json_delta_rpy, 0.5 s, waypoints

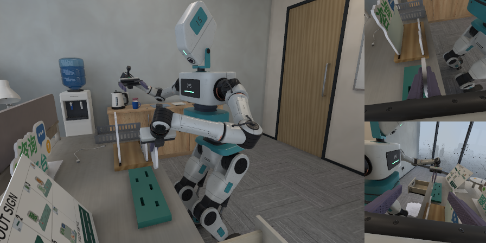R 351 -323 1104, -1 97 -24, 100 0 -4, 128. L 439 185 885, -13 -74 -66, -98 18 0, 9. Base. Camera 729 978 1208, -46 -85 -24, -88 48 -2

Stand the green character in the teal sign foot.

{"right": {"position": {"x": -0.1, "y": 0.0, "z": 0.0}}, "left": {"position": {"x": 59.9, "y": 157.7, "z": -10.4}, "rotation": {"roll": 0.3, "pitch": -0.1, "yaw": 0.1}, "grip": 0.00}, "base": {"forward": -0.2, "left": 0.0, "turn_left": 0.0}}
